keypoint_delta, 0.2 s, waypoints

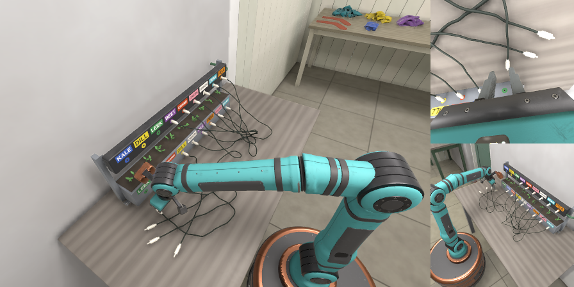R -207 751 410, -25 95 16, -52 1 -85, 29. Camera 833, -1 72 69, 100 2 0

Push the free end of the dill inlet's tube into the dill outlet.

R471515504507502493507502493
